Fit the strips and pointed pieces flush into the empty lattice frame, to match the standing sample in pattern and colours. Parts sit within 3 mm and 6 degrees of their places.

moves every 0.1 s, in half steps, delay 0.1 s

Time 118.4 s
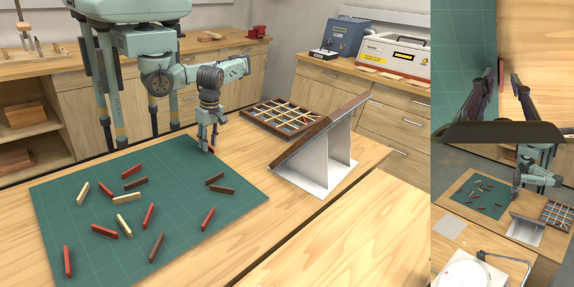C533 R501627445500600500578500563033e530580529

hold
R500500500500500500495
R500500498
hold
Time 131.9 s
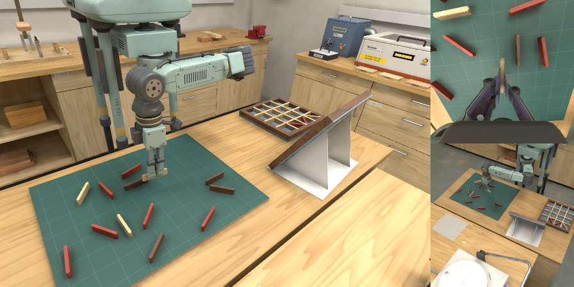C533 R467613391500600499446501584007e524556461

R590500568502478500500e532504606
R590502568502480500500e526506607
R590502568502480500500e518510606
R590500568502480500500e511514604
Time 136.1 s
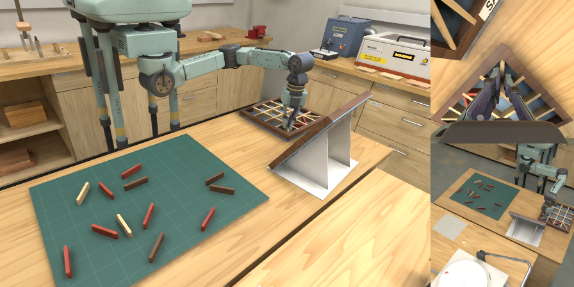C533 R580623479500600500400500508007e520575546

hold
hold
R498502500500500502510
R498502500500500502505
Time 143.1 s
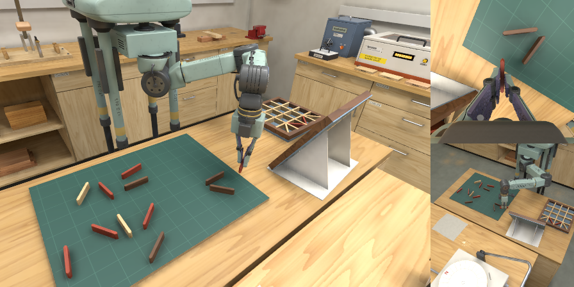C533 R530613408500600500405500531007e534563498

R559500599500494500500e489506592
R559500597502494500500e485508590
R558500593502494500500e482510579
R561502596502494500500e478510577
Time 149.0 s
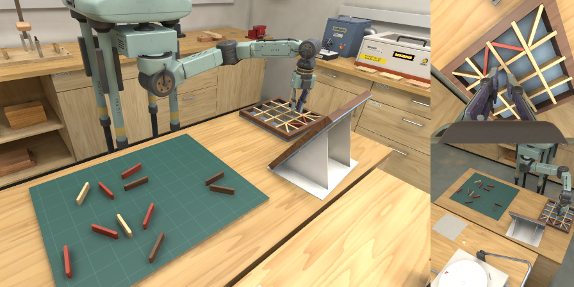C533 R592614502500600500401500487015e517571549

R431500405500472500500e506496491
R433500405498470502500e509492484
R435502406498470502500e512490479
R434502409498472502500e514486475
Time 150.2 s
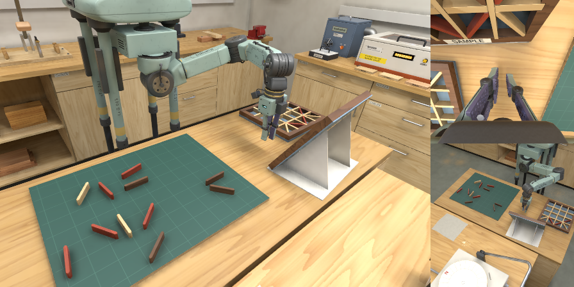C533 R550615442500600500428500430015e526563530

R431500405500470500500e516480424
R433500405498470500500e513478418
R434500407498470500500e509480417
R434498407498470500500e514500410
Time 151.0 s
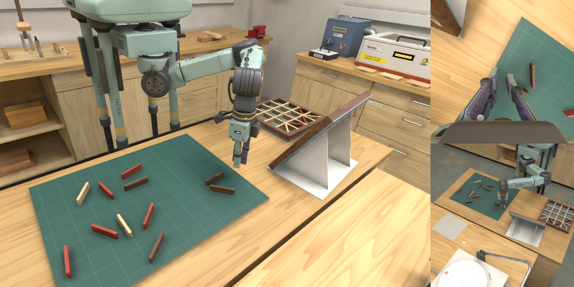C533 R523615402500600501464501407015e532559494

R447510426500476500500e487496423
R464516450500484500500e488496447
R481514473498492500500
R492508489
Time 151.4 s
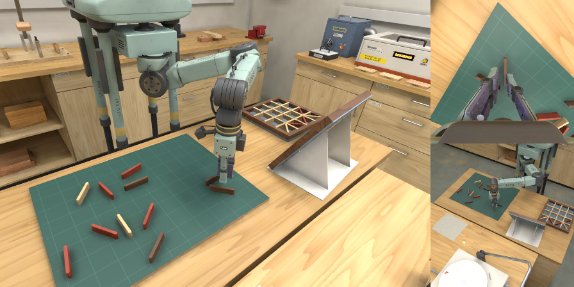C533 R513617388500600501478501402015e530558477

hold
hold
hold
R500514500
R500526498
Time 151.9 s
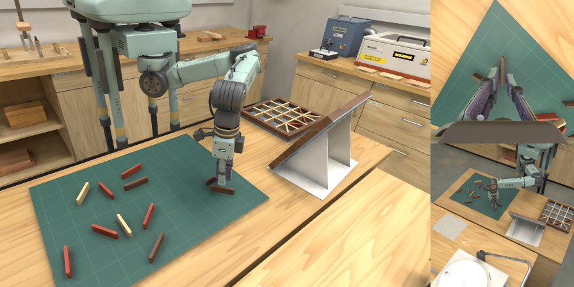C533 R512618387500600500479500402015e530558476

R500530498
R500526500
R500518500
R500508500
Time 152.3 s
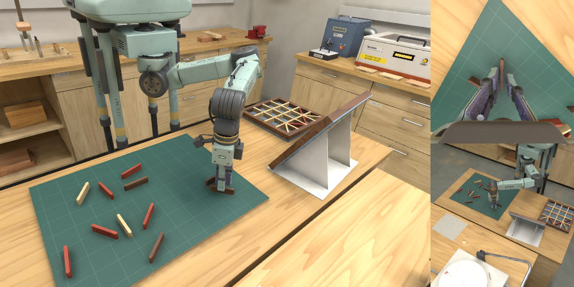C533 R512623387500600500479500402015e531561476

hold
R500500500500498500485
hold
hold
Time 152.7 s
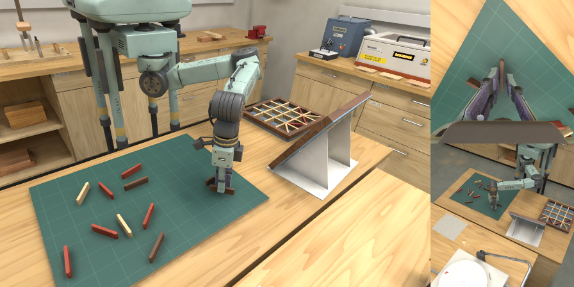C533 R512624387500600500479500402012e531562476

hold
hold
hold
R500496500
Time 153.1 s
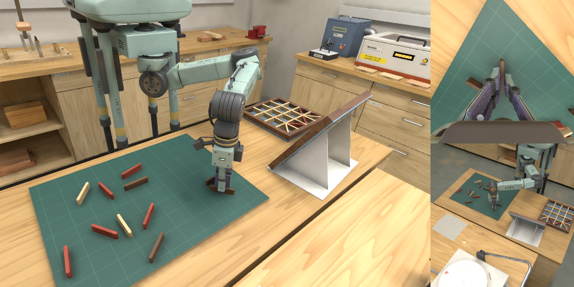C533 R512624387500600500479500402007e531562476

R500480500
R503462506e495478507
R518454529e498472531
R537454554e503476558
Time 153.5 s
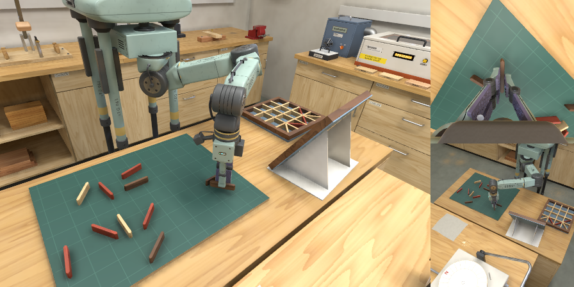C533 R513619388500600500479500402007e530560476

R551470574500498500500e507486580
R559486585
R560498590502496500500
R560500590
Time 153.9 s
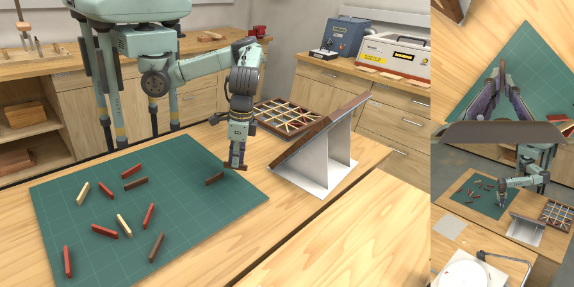C533 R524613404500600500481500402007e531556492

R562500590e497508590
R562500590500498500500e490504587
R562500590502496500500e486504586
R559500588e484508578
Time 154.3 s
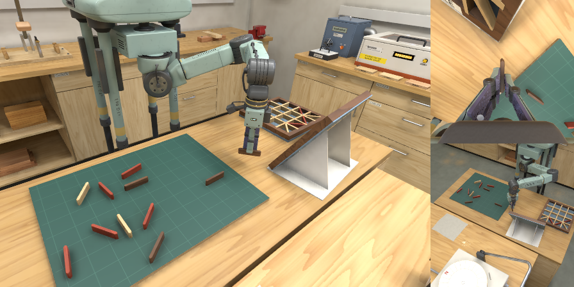C533 R536613424500600499483500402007e531558512

R562500590502498500500e482510575
R562500590500498500500e479512573
R560500590500496500500e478512565
R560500590e475510562
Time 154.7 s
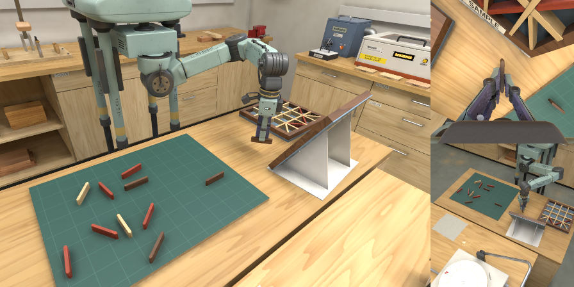C533 R549613442500600500484500401007e527561528

R562502590502498500500e476510555
R562500590502498500500e477512551
R562500590502496500500e476512547
R559500588e477510541
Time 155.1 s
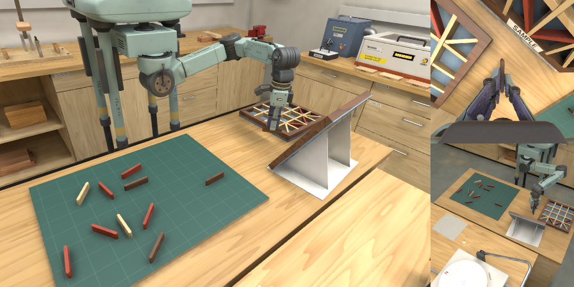C533 R562613462500600500486500401007e521563540

R562502590e476506537
R562500590500498500500
R562500590500496500500
R559500587
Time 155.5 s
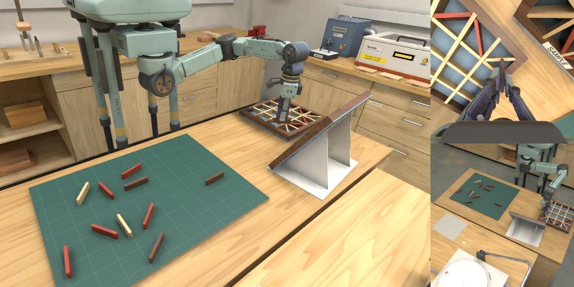C533 R574613481499600500488500401007e517565548

R559500588502498498500e489504516
R560500590502496498500e490500512
R559504587e495502507
R553510577e500506502
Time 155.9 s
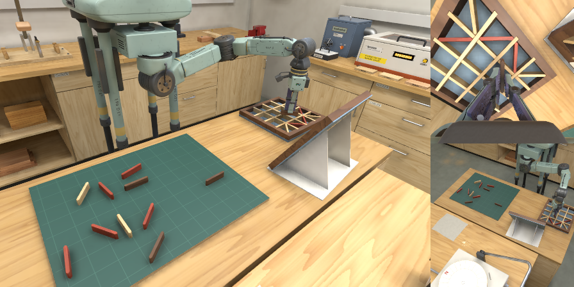C533 R587613500500600500490500400007e514567552

R539516556
R523520534502498500500
R511514516
hold
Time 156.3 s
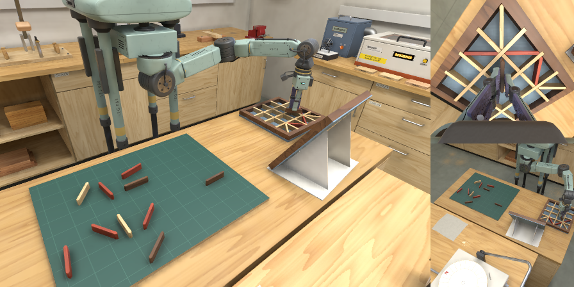C533 R594617511500600501491500400007e515569552

hold
R500500498
hold
R500504498498500500500
R498508498
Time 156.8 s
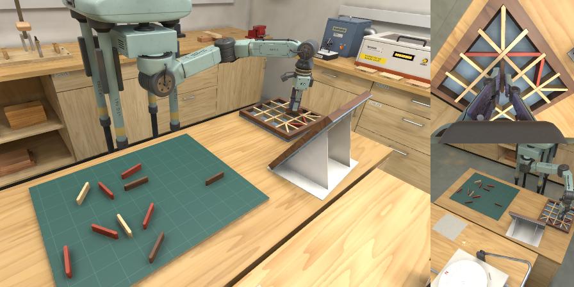C533 R594617511500600501491501400007e515570552

R498512498
R500512498
R500510500
R500510500
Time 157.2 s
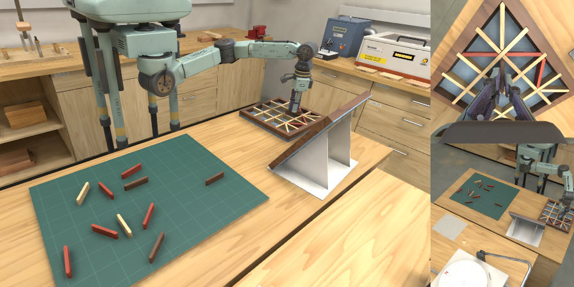C533 R594619511500600500491500400007e515571553

R500510500
R500510498
R500510498
R500512500
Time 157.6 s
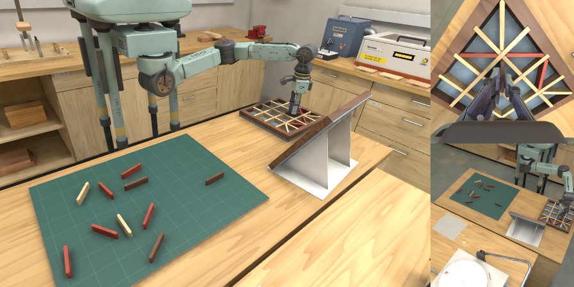C533 R594621510500600500491500400007e515572553

R500512500
R500510500
R500506500
hold
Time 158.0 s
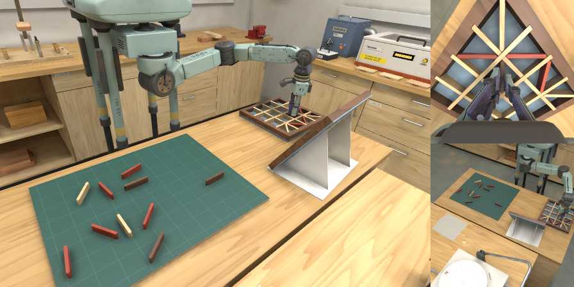C533 R594623511500600500491500400007e515573553

hold
hold
R500500500500500498510
R500500500500500498505
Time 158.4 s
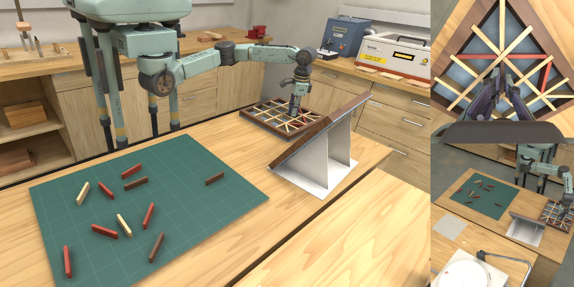C533 R594624511500600500491500400007e515574553

R500500500500500500500
hold
R500498500
R500494500
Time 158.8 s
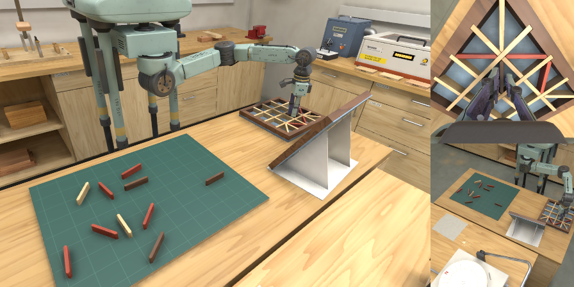C533 R594624510500600500491500400012e515574553

R500488500
R500482500
R495476495500502500503
R489470486500508500500e496480499
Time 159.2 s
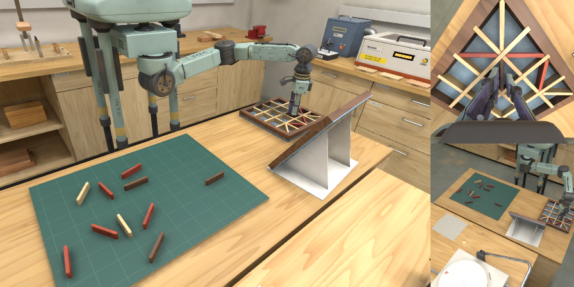C533 R594621510500600500491500400012e515573553

R479470473500516500500e496478499
R466476458500526500500e496484501
R455484445500534500500e498492500
R452490438500538500500e498496500
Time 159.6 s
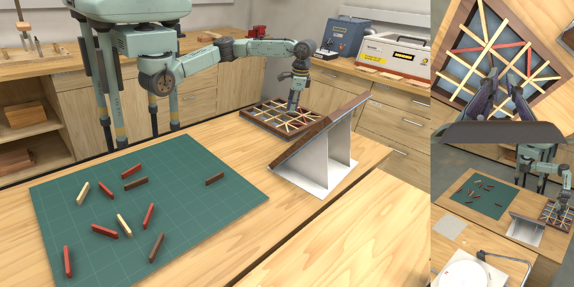C533 R588615503500600500477500403015e514569553

R452496438500538500500e502500498
R449500436500540502500e507500493
R449500436500538502500e507502493
R449500436500538500500e508502490
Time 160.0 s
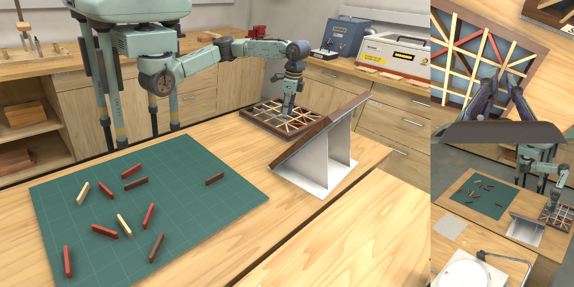C533 R578615490500600501450501413015e514569553

R450500438498538500500e510502488
R450500438498538502500e512500486
R449500436500538502500
R449500436500540500500
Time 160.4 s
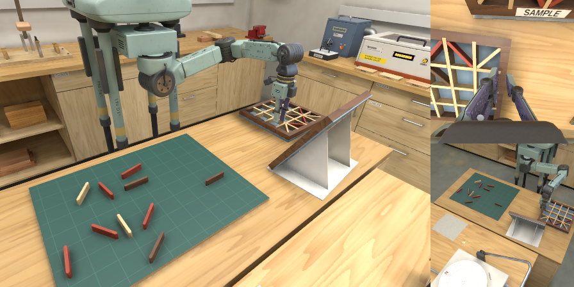C533 R567614477500600500428500430015e516569551

R452502438500538500500
R452500438500538502500e519500472
R449500436498538502500e520496468
R452500438498538500500e520496466
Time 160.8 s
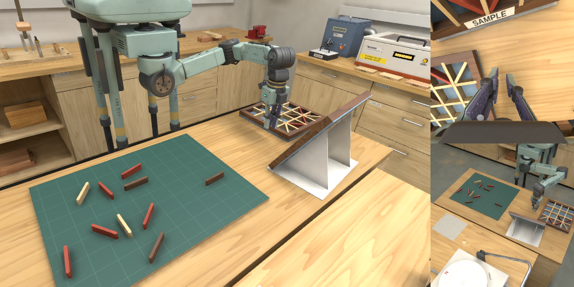C533 R557615463500600501412501453015e520569545

R449500436500538500500
R450500438500538500500
R450500438500538502500
R450500438500538502500e522500455
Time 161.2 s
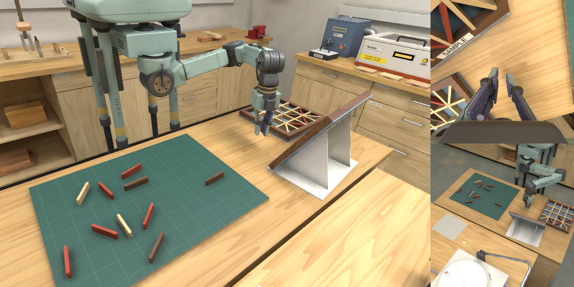C533 R546614450501600500402501480015e525569537

R449500436498538500500e521498449
R449500436498538500500e521500447
R452500438500538500500e520500443
R452500440500538500500e517498442
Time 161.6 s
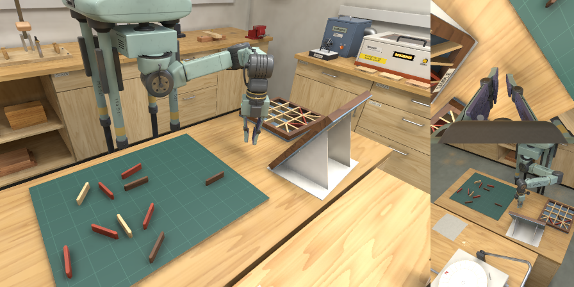C533 R536614436500600500400500508015e529569527

R450500438500538500500e517500438
R452500438500538500500e515498438
R452500438500538500500
R452500438498538502500
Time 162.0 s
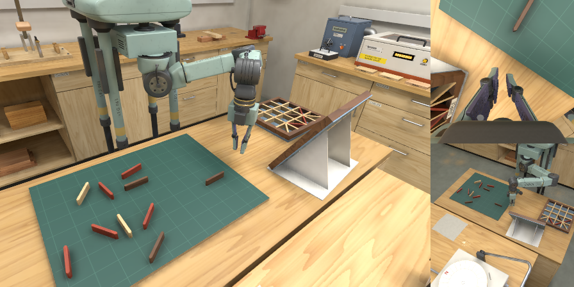C533 R526614423501600501406500535015e533568513

R449500436498538502500
R449502436500538500500e504500426
R450504438500538500500e501498429
R452506442498536500500e498500433
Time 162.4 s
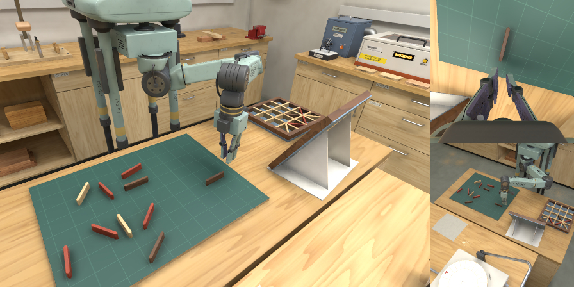C533 R515615410500600501420500560015e535569498

R460510451498530500500
R471514465500522500500
R484512479500512500500
R492508491498506500500
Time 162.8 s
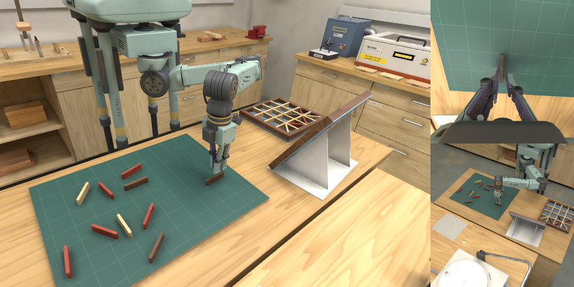C533 R508617400500600501433499574015e535570486

hold
hold
hold
R502514500
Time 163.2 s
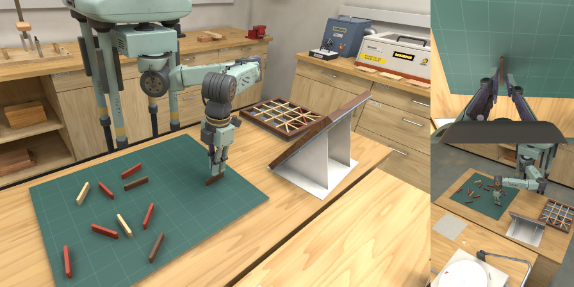C533 R507618400500600500434500575015e535570485

R502526500
R502530500
R500524500
R500516502
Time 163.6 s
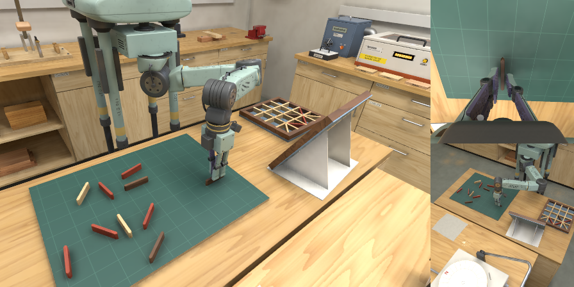C533 R507622400500600500434500575015e535573485

hold
R500502500
R500500500500500500485
hold
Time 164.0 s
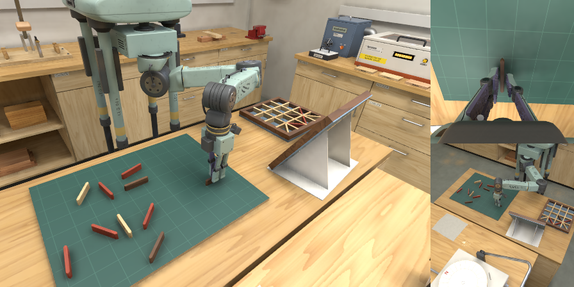C533 R507624400500600500434500575015e536574485

R500500500
hold
hold
hold
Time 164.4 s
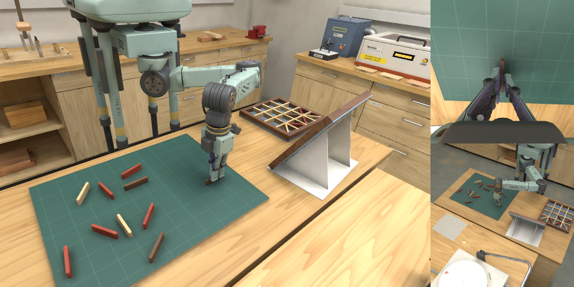C533 R507624400500600500434500575007e536574485

R500496500
R500480500e495480497
R505462505
R521454527500494500500
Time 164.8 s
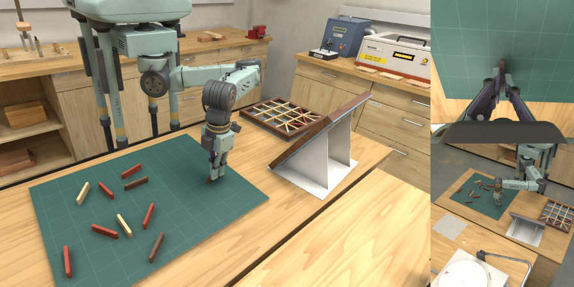C533 R507621400500600500434500575007e535573485

R538456552500488500500
R555470573500484500500e501490581
R562486582502482500500e499496592
R563496584502482502500e490484600
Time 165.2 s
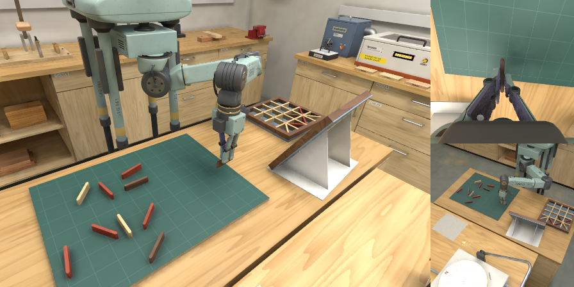C533 R516614412501600500428501569007e535569496

R565500585502480500500e482474599
R568500589500480500500e478484598
R565500587500482500500e478502590
R565500587500482500500e477510582
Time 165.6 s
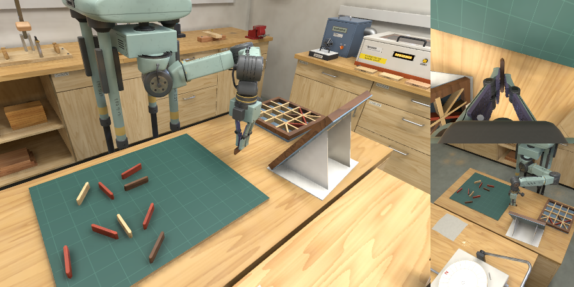C533 R530613430500600500419500558007e532566517

R565500587502480500500e474510578
R568500589502480500500e471508573
R567500587502482500500e471508564
R565500583502482500500e470502559
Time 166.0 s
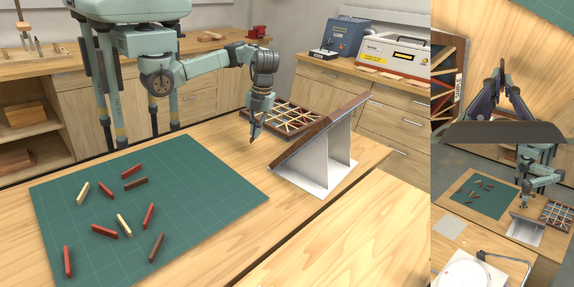C533 R544613449500600500411500546007e526569534

R565500585500480500500e462480556
R565500587500480500500e459476553
R565498585502482498500e467490543
R567500587502480498500e473500538
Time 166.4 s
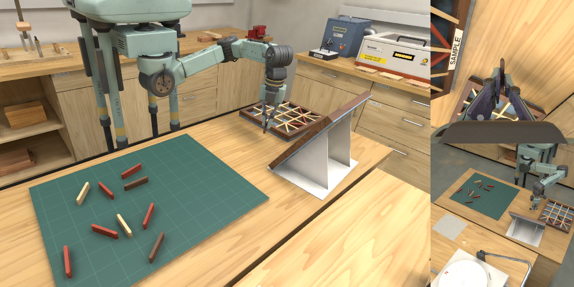C533 R557613467499600500406499534007e519567546

R568500589500480500500e478508533
R565500587500482500500e481506526
R563502584502482500500e485504519
R562506582502482498500e488504514
